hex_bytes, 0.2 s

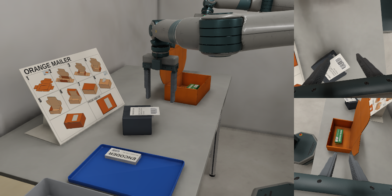R 296 270 1536, -28 82 -51, -89 -2 46, 42. L 48 388 984, 0 100 0, 90 0 -43, 92. Base. Camera 1292, 0 37 93, 100 1 0

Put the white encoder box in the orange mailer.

800800800800800800AB55997D480F7F87FD7DC40A800800800
